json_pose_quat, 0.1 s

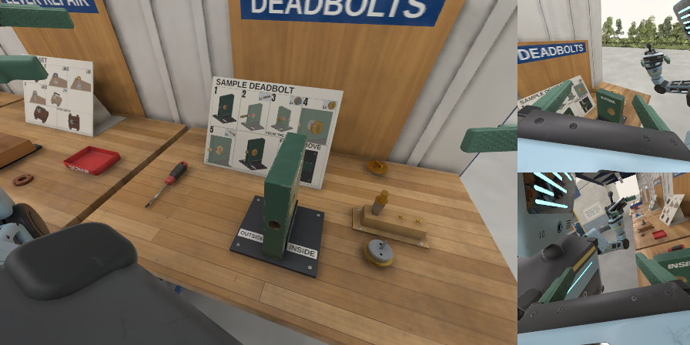R 360 -68 404, -50 87 -7, 86 47 -21, 110. L 288 395 448, 73 -68 -7, -67 -70 -24, 110. Base. Camera 171 45 493, 65 39 -65, 52 -86 0
{"right": {"position": [0.360, -0.068, 0.404], "rotation": [0.623, -0.433, -0.590, -0.277], "gripper": 0.110}, "left": {"position": [0.288, 0.395, 0.448], "rotation": [0.171, 0.643, -0.349, 0.660], "gripper": 0.110}, "base": [0.000, 0.000, 0.000]}

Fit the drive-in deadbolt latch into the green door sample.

{"right": {"position": [0.360, -0.069, 0.404]}, "left": {"position": [0.288, 0.394, 0.448]}, "base": [-0.001, 0.017, -0.006]}
